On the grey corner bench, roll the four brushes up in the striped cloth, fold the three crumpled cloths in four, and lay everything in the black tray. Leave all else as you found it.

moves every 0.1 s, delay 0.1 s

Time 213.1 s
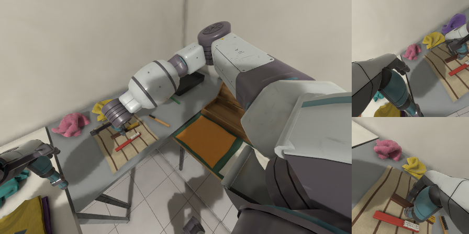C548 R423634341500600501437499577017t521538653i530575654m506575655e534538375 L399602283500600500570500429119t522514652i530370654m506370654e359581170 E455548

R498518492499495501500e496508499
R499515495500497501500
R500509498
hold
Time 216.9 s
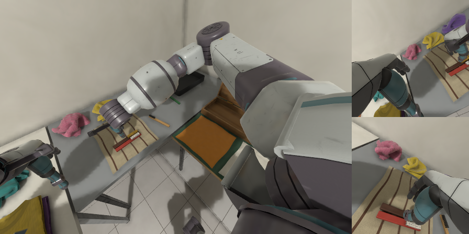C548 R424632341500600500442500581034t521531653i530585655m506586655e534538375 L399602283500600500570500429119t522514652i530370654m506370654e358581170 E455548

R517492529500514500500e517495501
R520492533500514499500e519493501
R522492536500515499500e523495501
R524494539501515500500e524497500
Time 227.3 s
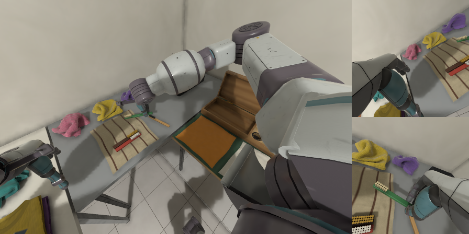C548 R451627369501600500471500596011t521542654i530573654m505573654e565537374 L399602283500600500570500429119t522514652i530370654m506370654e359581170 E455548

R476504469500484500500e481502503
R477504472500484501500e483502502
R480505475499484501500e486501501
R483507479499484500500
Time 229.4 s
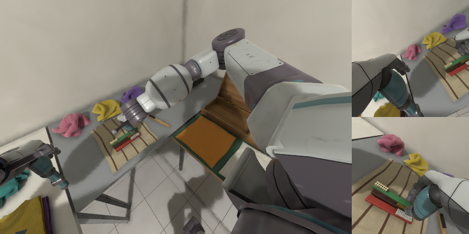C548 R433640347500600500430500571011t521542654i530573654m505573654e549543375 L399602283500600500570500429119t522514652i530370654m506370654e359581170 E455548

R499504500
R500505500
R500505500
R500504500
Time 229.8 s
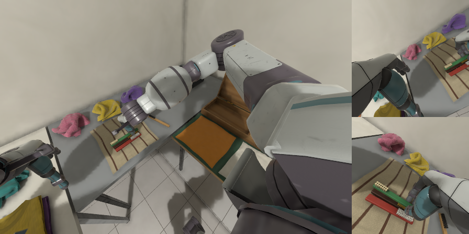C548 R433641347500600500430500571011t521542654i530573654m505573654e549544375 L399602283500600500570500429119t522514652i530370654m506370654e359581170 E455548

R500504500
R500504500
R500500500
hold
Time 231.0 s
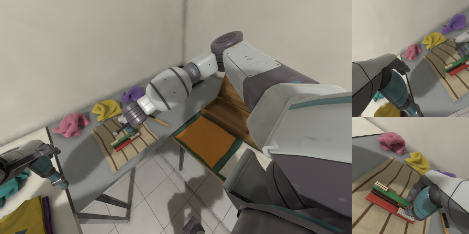C548 R433643347500600500430500571012t521542653i530574655m506574655e549545375 L399602283500600500570500429119t522514652i530370654m506370654e359581170 E455548

Rt500499500i500501500m500501500
Rt500499500
Rt500498500i500502500m501503499
Rt500493500i500506500m500506500
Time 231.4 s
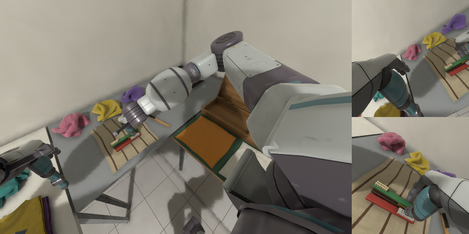C548 R433643347500600500430500571015t521540654i530576654m505575655e549545375 L399602283500600500570500429119t522514652i530370654m506370654e359581170 E455548

Rt500490500i500509500m500509500
Rt501490499i500508500m500507500
Rt501493499i500504500
Rt500498500
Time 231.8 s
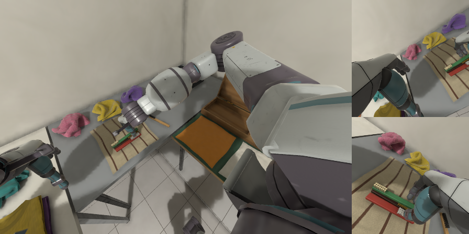C548 R433643347500600500430500571032t521531653i530584654m505583654e549545375 L399602283500600500570500429119t522514652i530370654m506370654e359581170 E455548

Rt500502500
hold
Rt500502500
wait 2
R500492500500501500500
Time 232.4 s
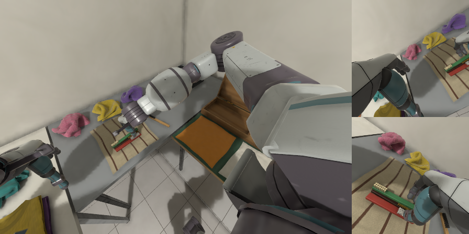C548 R433643347500600500430500571034t522530653i530585654m505585654e549545375 L399602283500600500570500429119t522514652i530370654m506370654e359581170 E455548

R500483500500502500500
R501475501500503500500
R503473501500504499500e502485500
R504480503500508499500e501488501
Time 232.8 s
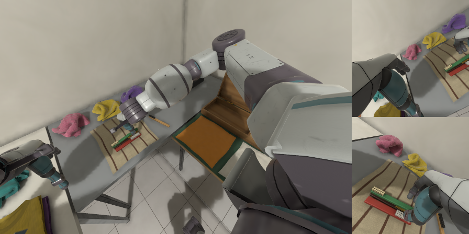C548 R433635347500600500432500573034t522531653i530585654m505585654e550541375 L399602283500600500570500429119t522514652i530370654m506370654e359581170 E455548

R505489505500513500500e496496500
R509496508500515500500e498500500
R512496510500516500500
R515496513500516499500
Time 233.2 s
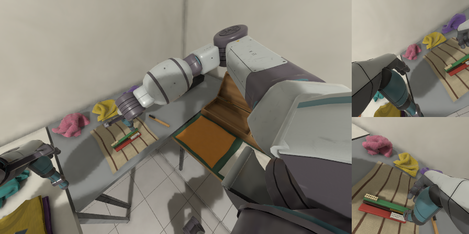C548 R436630349500600500444500583034t522531653i530585654m505585654e550540375 L399602283500600500570500429119t522514652i530370654m506370654e359581170 E455548

R517497515500516499500
R519498516500516500500
R520499516500516500500e509499499
R520499517500516499500e507498499
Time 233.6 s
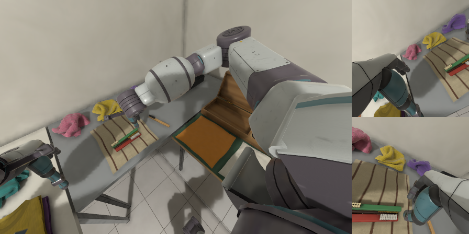C548 R443629355500600499466500594034t522531653i530585654m505585654e554541375 L399602283500600500570500429119t522514652i530370654m506370654e359581170 E455548

R519498518500516499500e507499499
R518500515500515499500e505501499
R516500514501515499500
R515501513501516499500
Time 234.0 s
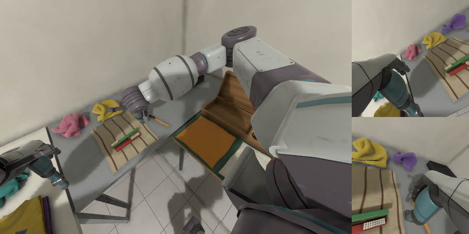C548 R451628362500600499488501599034t522531653i530585654m505585654e557541375 L399602283500600500570500429119t522514652i530370654m506370654e359581170 E455548

R514502513500516500500
R513503513500516500500
R513505512500516499500e498503500
R513508511500516499500e496503500
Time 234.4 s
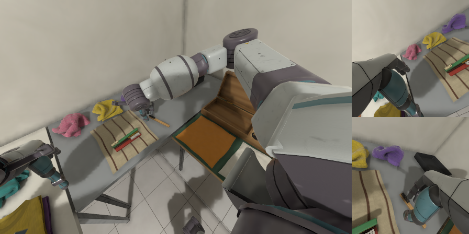C548 R457629368499600499512501599034t522531653i530585654m505585654e559543375 L399602283500600500570500429119t522514652i530370654m506370654e359581170 E455548

R513509511500516500500e498504500
R513510511500516500500
R512510511500515499500
R510509509500513499500
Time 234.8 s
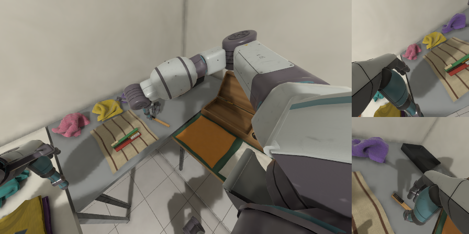C548 R463632372499600499535501594034t522531653i530585654m505585654e559544375 L399602283500600500570500429119t522514652i530370654m506370654e359581170 E455548

R509509508501512499500
R507507506501509500500
R504505504500506500500
R502503502500503500500
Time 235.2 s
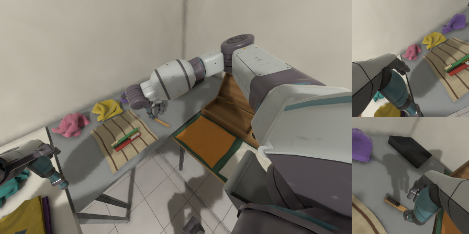C548 R467636376500600500552500585034t522531653i530585654m505585654e559547374 L399602283500600500570500429119t522514652i530370654m506370654e359581170 E455548

hold
R501500500
hold
hold
hold
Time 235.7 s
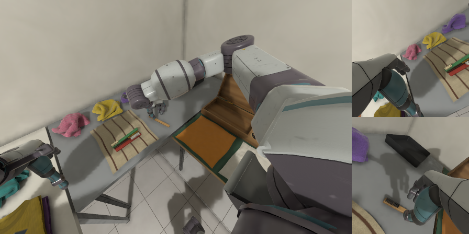C548 R467637376500600500553500585034t522531653i530585654m505585654e559547374 L399602283500600500570500429119t522514652i530370654m506370654e358581170 E455548

R499504500
R499507500
R499512500e495502500
R498514501
R498514500
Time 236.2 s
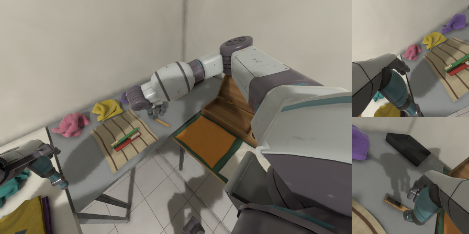C548 R467640376500600500553500585034t522531653i530585654m505585654e558548375 L399602283500600500570500429119t522514652i530370654m506370654e359581170 E455548

R498512499
R499509500
R499506500
R500503500
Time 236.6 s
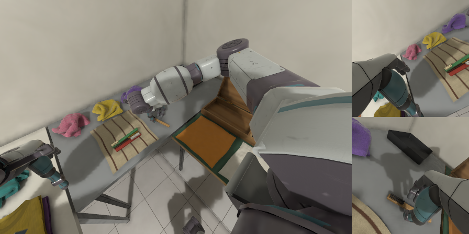C548 R466645376500600500553500585034t522531653i530585654m505585654e556551374 L399602283500600500570500429119t522514652i530370654m506370654e359581170 E455548

hold
hold
R500501500
R500502500
R500504500
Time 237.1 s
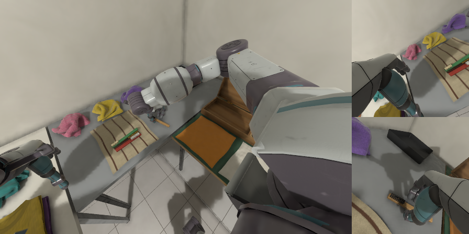C548 R466646376500600500553500585034t522531653i530585654m505585654e556551374 L399602283500600500570500429119t522514652i530370654m506370654e358581170 E455548

R500504501
R500504501
R500504500
R500504500
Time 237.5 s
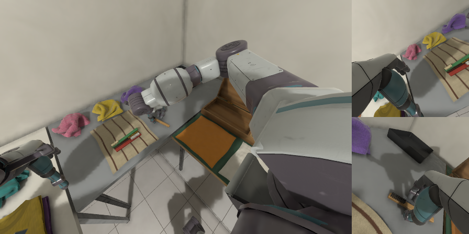C548 R466648377500600500553500585034t522531653i530585654m505585654e555552374 L399602283500600500570500429119t522514652i530370654m506370654e359581170 E455548

R500504500
R501504500
R500500500
hold
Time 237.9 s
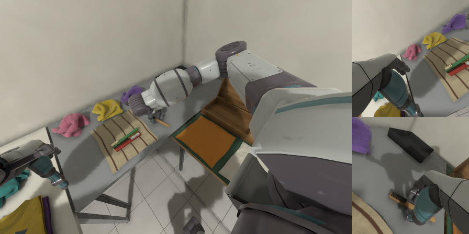C548 R466649377500600500553500585034t521531653i530585654m505585654e555553375 L399602283500600500570500429119t522514652i530370654m506370654e358581170 E455548

R500500500
hold
hold
hold
Rt500502500i500499500m500498500
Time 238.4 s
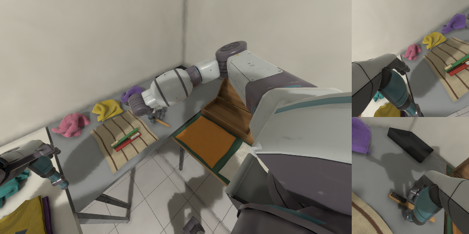C548 R466648377500600500553500585034t522531653i530585654m505585654e555553374 L399602283500600500570500429119t522514652i530370654m506370654e358581170 E455548

Rt500504500i500496500m500495500
Rt500504500
Rt500504500i500496500m500495500
Rt500504500i500496500m500495500
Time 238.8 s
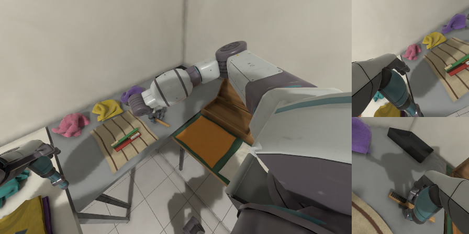C548 R466648377500600500553500585026t522534653i530581654m505580654e555553374 L399602283500600500570500429119t522514652i530370654m506370654e359581170 E455548

Ri500496500m500495500
Rt500504500i500496500m500495500
Rt499504500i500496500m500495500
Rt499504500i500496500m500495500
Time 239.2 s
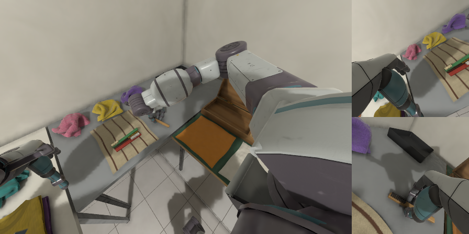C548 R466648377500600500553500585015t522539653i530576654m505573655e555553374 L399602283500600500570500429119t522514652i530370654m506370654e359581170 E455548

Rt500499500i500496500m501500500
Rt500499500i500496500
Ri500495500
Rt500505499i500499499m500497499
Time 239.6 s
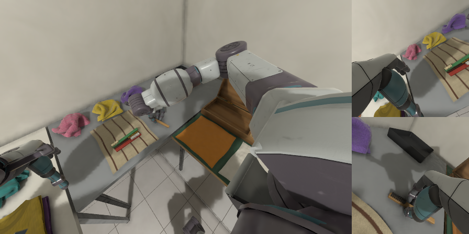C548 R466648377500600500553500585014t522538653i530572655m506573655e555553374 L399602283500600500570500429119t522514652i530370654m506370654e359581170 E455548

Rt500509498i500498499m500496499
Rt501512497i500497498m500496499
Ri500495498
Rm500496498
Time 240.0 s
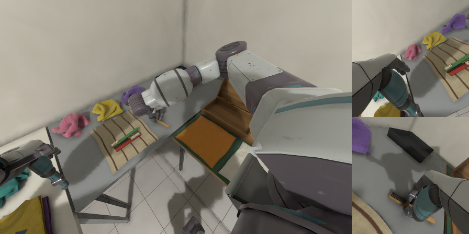C548 R466648377500600500553500585011t522540653i530572654m506572655e555553374 L399602283500600500570500429119t522514652i530370654m506370654e359581170 E455548

hold
hold
R500492499
R500483499
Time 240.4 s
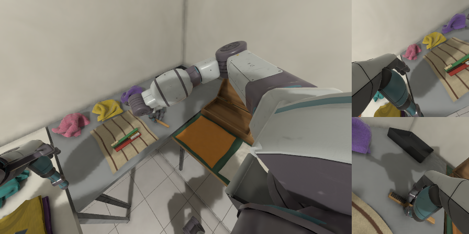C548 R466648377500600500553500585011t522540653i530572654m506572654e555553374 L399602283500600500570500429119t522514652i530370654m506370654e359581170 E455548

R499473499
R498468499500499500500e503485501
R497473497500496499500
R497482496500492499500
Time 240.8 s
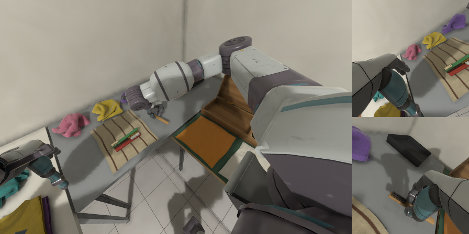C548 R466635376500600500551500586011t522540653i530572654m506572654e557547375 L399602283500600500570500429119t522514652i530370654m506370654e358581170 E455548

R494488493500488500500
R491490491500486500500
R488492486500484500500
R484494483500484500500e495494501
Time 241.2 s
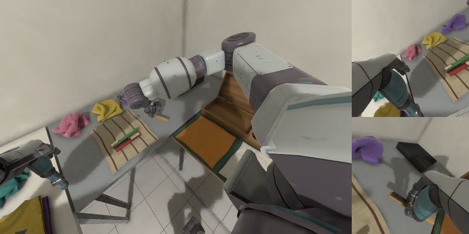C548 R463631373501600500536500593011t522540653i530572654m506572654e558545375 L399602283500600500570500429119t522514652i530370654m506370654e358581170 E455548

R482495480500484500500e492494501
R481495480500484500500e490495501
R481496478500484500500e489497501
R480497478500484500500e488499501
